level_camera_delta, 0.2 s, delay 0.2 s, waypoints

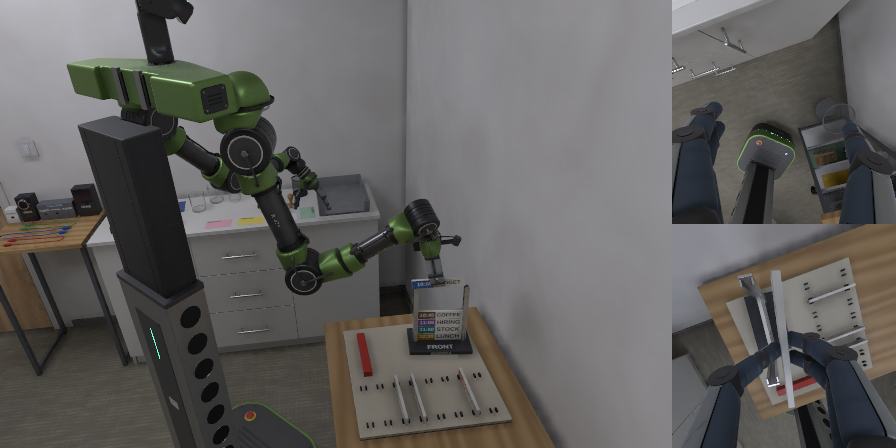R 242 798 1115, 21 97 -13, -17 -9 -98, 3, tips 0 -10 145, 12 10 147, -12 10 146. L -157 898 1842, 5 100 5, 95 -3 -30, 126, tips 0 75 145, 12 -74 147, -12 -74 147. Base. Camera 1870, -3 47 88, 100 6 0

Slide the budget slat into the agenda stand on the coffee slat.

R517508527495488508497t500515493i500488494m500490496 L500500500500500500500 B499500500
